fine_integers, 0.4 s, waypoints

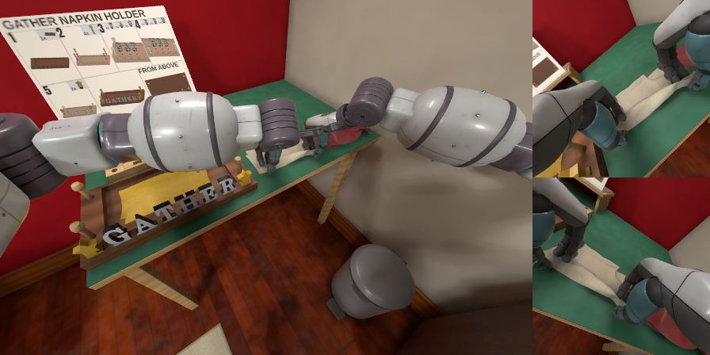R 723 -296 21, 0 1 -100, 97 26 0, 15, tips 22 41 153, 30 77 154, 6 75 154. L 691 -126 21, 0 0 -100, -100 -10 0, 20, tips 22 -37 153, 30 -78 155, 6 -77 154. Base. Camera 256 -18 458, 65 -15 -75, -23 -97 0
72275,-29579,2108,-19073,-24870,-139,1509,2170,4087,15348,3007,7742,15446,582,7531,15449,69070,-12636,2117,23277,-21070,71,1998,2182,-3720,15289,2984,-7829,15492,562,-7687,15429,0,0,0

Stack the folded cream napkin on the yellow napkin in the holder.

72725,-29460,1998,-19049,-24923,-1,0,2177,4939,15365,3006,6991,15452,581,6722,15446,69511,-12639,1918,23244,-21071,2,727,2090,-4123,15289,2978,-6976,15405,562,-6842,15435,9,-19,-4
